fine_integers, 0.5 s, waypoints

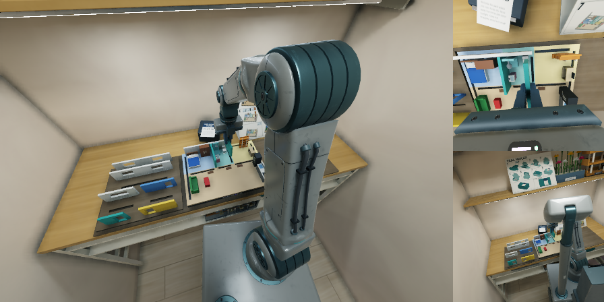R 481 95 151, 0 1 -100, 20 -98 -1, 7. Base. Camera 1 143 644, 65 -6 -76, -9 -100 0
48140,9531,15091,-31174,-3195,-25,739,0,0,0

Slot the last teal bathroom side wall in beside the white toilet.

48893,8336,9484,-31299,-2787,-35,645,6,1,1
